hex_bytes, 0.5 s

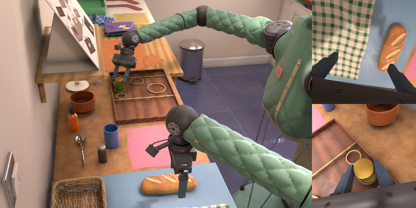R -159 844 1495, -23 70 -68, -95 0 33, 43. L 81 753 748, 0 100 0, -14 0 99, 110. Base. Camera 915, 1 55 84, 100 -2 0

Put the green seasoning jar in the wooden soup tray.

7F77FF80A800800800798800800800800800800000800800800
